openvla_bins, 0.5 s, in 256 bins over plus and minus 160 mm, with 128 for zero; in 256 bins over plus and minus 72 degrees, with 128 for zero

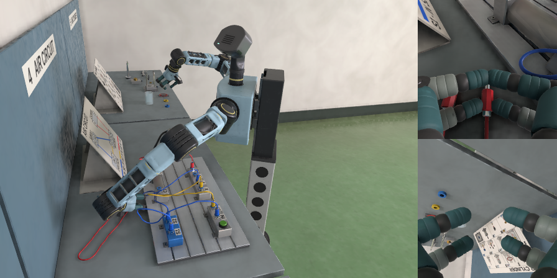R -249 -297 1771, -40 61 68, -68 30 -67, 29, tips 19 -23 109, 19 23 109, -19 23 109, -19 -23 109. L -286 230 1185, 16 8 98, 98 13 -17, 0, tips 19 5 107, 19 -5 106, -19 -12 108, -19 12 107. Base. Camera 1586, 4 -89 -45

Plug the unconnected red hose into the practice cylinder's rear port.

128 128 128 128 128 128 66 128 128 128 128 128 128 128 128 128 128 128 128 134 85 105 110 142 142 0 128 128 128 128 128 128 128 128 128 128 128 128 128 128 128
